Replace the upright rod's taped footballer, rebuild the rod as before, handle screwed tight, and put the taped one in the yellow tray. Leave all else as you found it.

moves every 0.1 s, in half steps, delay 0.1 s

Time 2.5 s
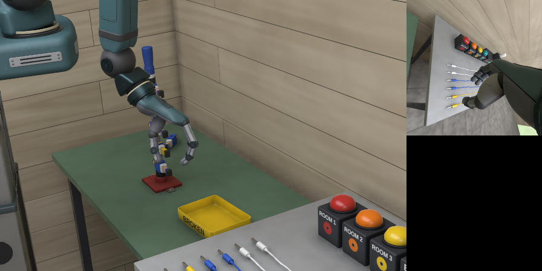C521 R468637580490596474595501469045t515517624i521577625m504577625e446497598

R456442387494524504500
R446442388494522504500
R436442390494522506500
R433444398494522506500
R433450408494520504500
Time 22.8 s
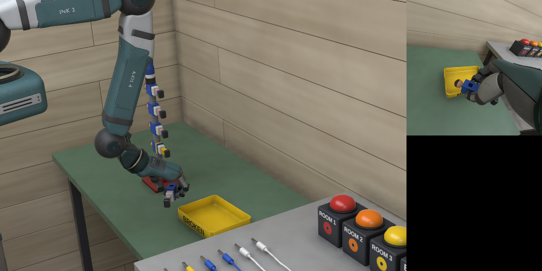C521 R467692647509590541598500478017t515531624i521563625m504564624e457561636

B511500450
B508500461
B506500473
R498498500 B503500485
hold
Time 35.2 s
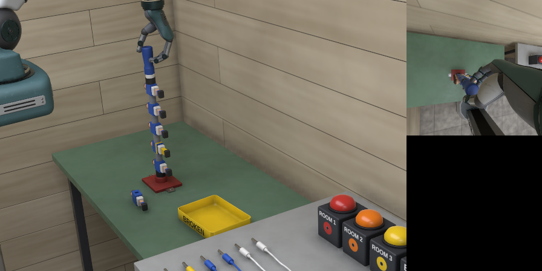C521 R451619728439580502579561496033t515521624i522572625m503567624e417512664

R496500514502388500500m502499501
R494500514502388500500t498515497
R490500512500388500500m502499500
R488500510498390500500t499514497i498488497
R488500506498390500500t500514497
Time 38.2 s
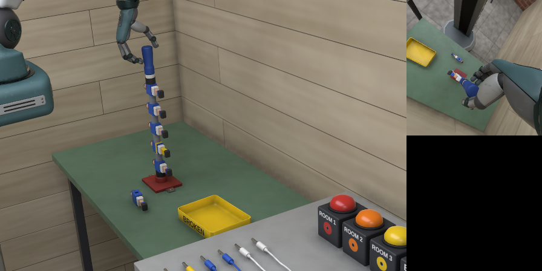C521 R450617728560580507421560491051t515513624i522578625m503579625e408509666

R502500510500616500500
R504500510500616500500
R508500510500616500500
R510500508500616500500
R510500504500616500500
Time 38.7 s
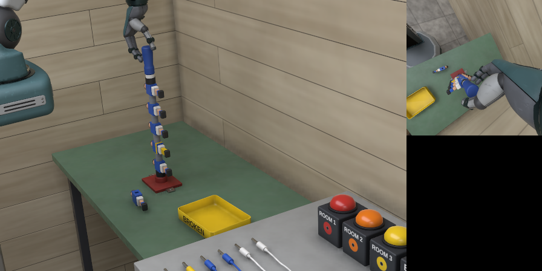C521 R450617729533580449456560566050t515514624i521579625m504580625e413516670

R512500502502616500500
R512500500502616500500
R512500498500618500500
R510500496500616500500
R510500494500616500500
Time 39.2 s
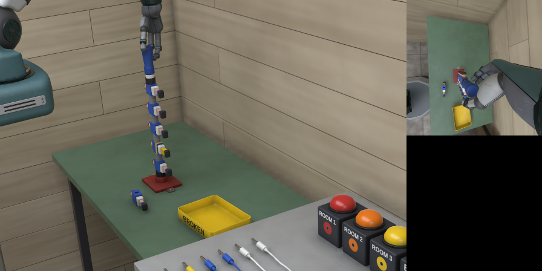C521 R451617729469580448540561569050t515514624i521579625m504580625e417516668

R508500490500616500500
R506498490500616500500
R502500488500616500500
R500500488500616500500
R498500490500616500500
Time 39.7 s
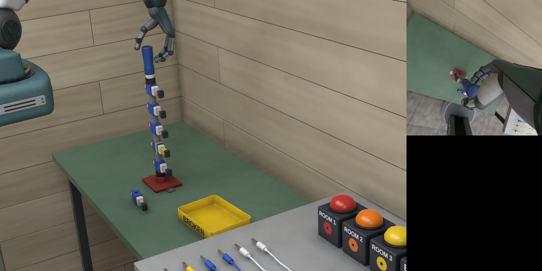C521 R451618728440580504580560494050t515514624i521579625m504580625e416510662

R496500490500616500500
R494500490500616500500
R492500492500616500500
R490498494500616500500
R490498496500614500500
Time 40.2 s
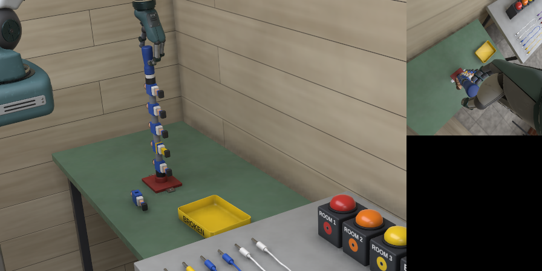C521 R451618728476580555531560427050t515514624i521579625m504580625e411505659

R490500498500600500500
R492502500500580500500
R496502500500546500500
hold
hold
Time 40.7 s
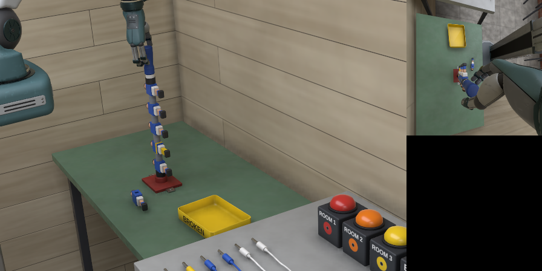C521 R451618728518580558476561424050t515514624i521579625m504580625e409504660

hold
hold
R500498500500506500500t500506500i500494500m500494500
R500498500500504500500t500512500i500488500m500488500
R502500498500474500500t500512500i500488500m500488500
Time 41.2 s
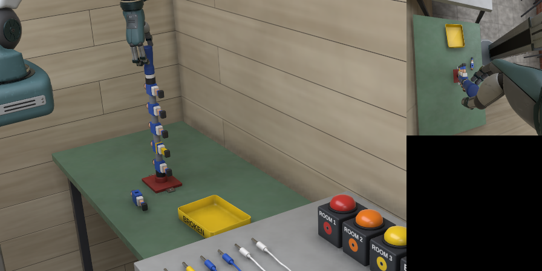C521 R451617728519580557475561424040t515519624i521574626m504574626e409504660

R506500498500438500500t500511500i500494500m500487500
R512500502500410500500t500503499i500498499m500499499
R512500506500392500500t500509498i500494498m500498498
R512500508500386500500t499515496i500490497m500496496
R510500508500384500500
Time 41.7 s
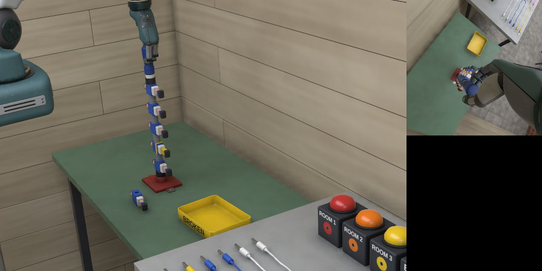C521 R451617728470580552540560430035t516521624i521572625m504572626e413506660

R508500510502382500500t500516497i500488498m501493498
R506500512502382500500t500515497
R502500512502384500500
R500500512502384500500
R496500512502384500500
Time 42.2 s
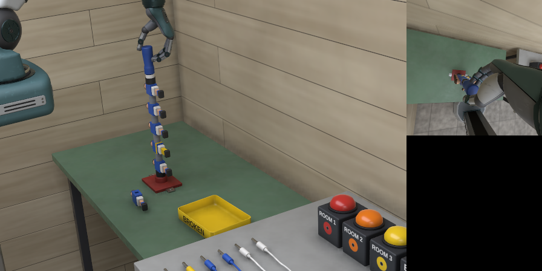C521 R452617729440580496580560505035t515521624i522571626m504571625e417512664

R494500512500384500500
R490500510500382500500
R488500508500384500500
R488500506500384500500
R488500502498384500500
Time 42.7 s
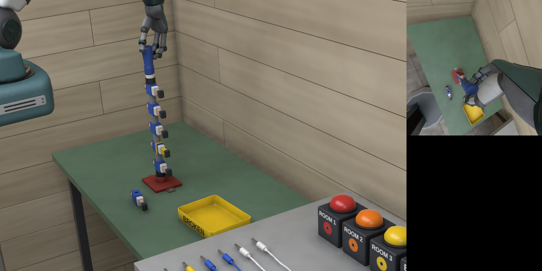C521 R451617729477580445531559574035t515521624i522571626m504571625e416516669

R486500500498384500500
R486500496498382500500
R488500494498382500500
R490500492498384500500
R492500490498384500500
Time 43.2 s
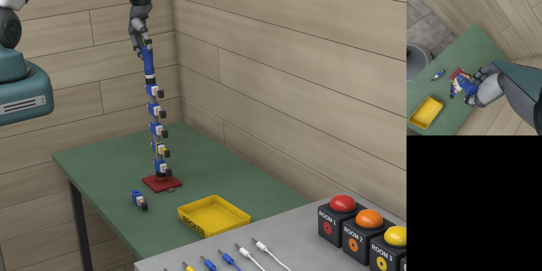C521 R450617729540580455448560561035t515521624i522570626m504571625e411514669

R494500488496384500500
R498500486496384500500
R500500486498384500500
R504500486498384500500
R506500488498388500500
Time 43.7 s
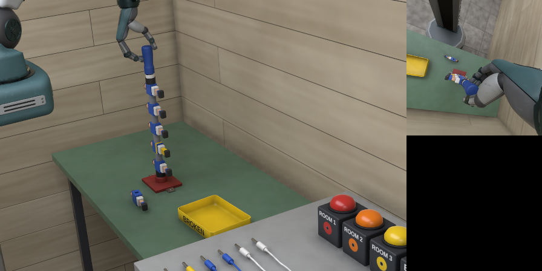C521 R450617728559580515423560481035t515521624i522570626m504571625e408508665

R508500492500400500500
R508500494500420500500
R504500496500454500500
R502500500
hold
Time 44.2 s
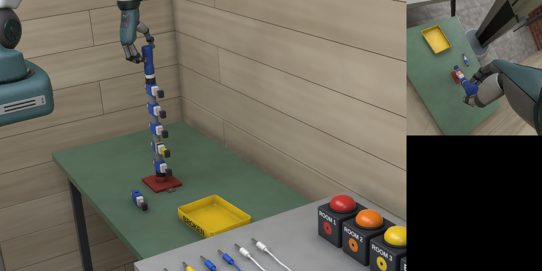C521 R450617728540580544446559440035t515521624i522570626m504571625e408505662

Rt501517496i499490497
hold
hold
R502500500
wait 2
R502500500502494498500t501508498i499495499m500497499
R502500500502496498500t500499500i500499500m500499500
R500500502502526498500t500498500i500502500m500502500
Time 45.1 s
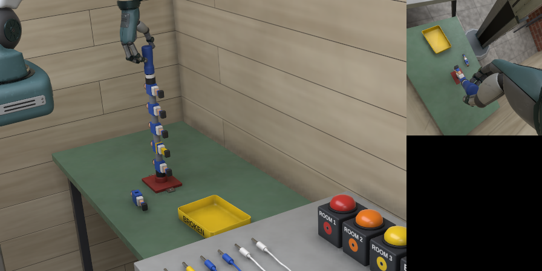C521 R450617728539580545448560439035t516521624i521571625m504571625e408505662

R498500506502560500500t500496500i500504500m500505500
R496500510500590500500t500494500i500508500m500508500
R494500510500608500500t500495500i500508500
R496500512500614500500t500497500
R500500512502616500500i500501500m500501500
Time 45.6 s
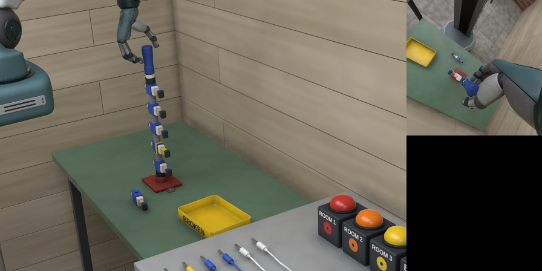C521 R450617728560580507421560490050t515514624i522580625m504579625e408509666

R502500510500616500500
R504500510500616500500
R506500510500616500500
R508500506500616500500
R510500504502616500500
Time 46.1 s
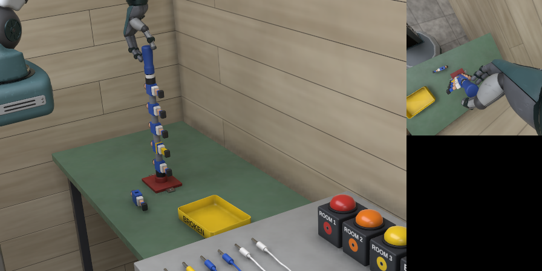C521 R450617729533580449456560566051t515514624i522580625m504580625e413516670

R512500502502618500500
R512500500500618500500
R512500498500616500500
R510500496500616500500
R510500494500616500500
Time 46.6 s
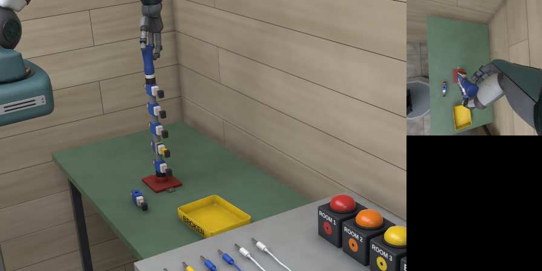C521 R451617729470580448540560569051t515514624i522580625m504580625e417516668

R508500492500616500500
R506500490500616500500
R504500488500616500500
R500498488500616500500
R498498488500616500500
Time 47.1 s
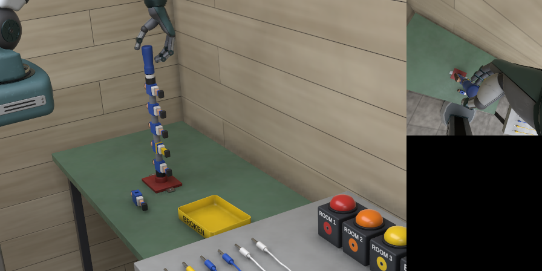C521 R452617729440580504580560495051t515514624i522580625m504580625e416510662

R496500488500616500500
R494500490500616500500
R492500492500616500500
R490500494500616500500
R490500496500614500500
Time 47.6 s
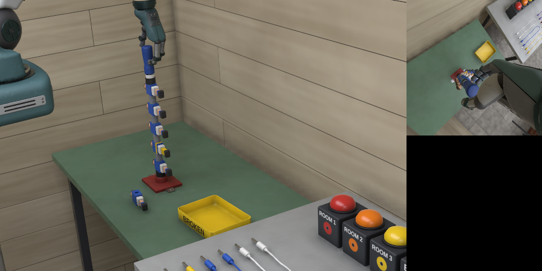C521 R451617728476580555531560427051t515514624i522580625m504580625e411505659

R490500498500600500500
R492500500500578500500
R496500500500546500500
hold
hold
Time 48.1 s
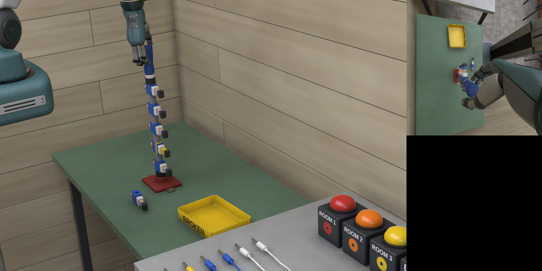C521 R451617728518580558476561424051t515514624i522580625m504580625e409504660

hold
R500500500
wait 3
R498500498500506500500t500512500i499488500m500488500
R498500498500504500500
R502500500500474500500t500512500i500488500m500488500
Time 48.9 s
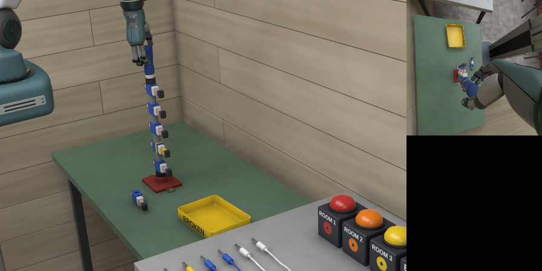C521 R451617728519580557475561425040t515519624i521574626m504574626e409504660

R508500500500438500500t500499500i500498500
R510500502500410500500t499506499i500495499m501498499
R512500504500392500500t500513497i499492498m501497498
R512500508500386500500t500518496i499489497m501495497
R510500510502384500500t500516496
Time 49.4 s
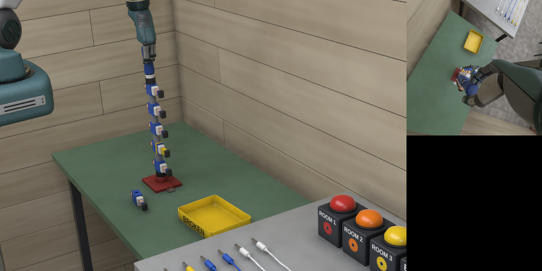C521 R451617728475580555532560427036t516521625i521572626m504571626e412506659

R508500510502384500500i500489497
R506500512502384500500
R502500512502382500500
R500500512502382500500
R496500512502384500500
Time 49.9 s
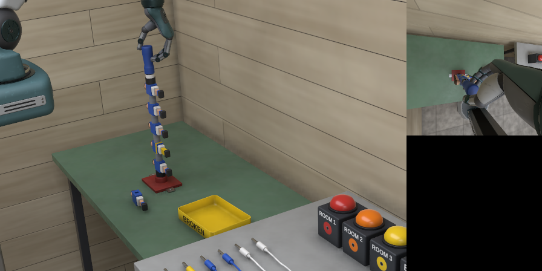C521 R452617728440580502580560496035t516521624i521571625m504571625e417512664

R494500512502384500500
R490500510500384500500
R488500508500384500500
R488500506500384500500
R486498502498384500500
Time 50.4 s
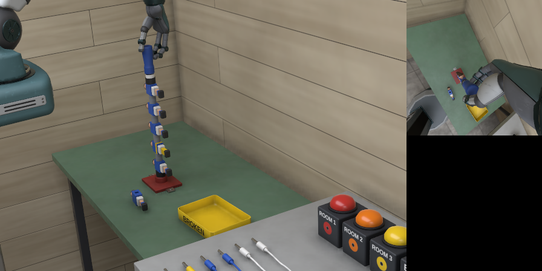C521 R451617729471580448539560570035t516521624i521571625m504571625e416516668

R486498500498384500500
R486500498498382500500
R488500494498384500500
R490498492498384500500
R492498490498382500500
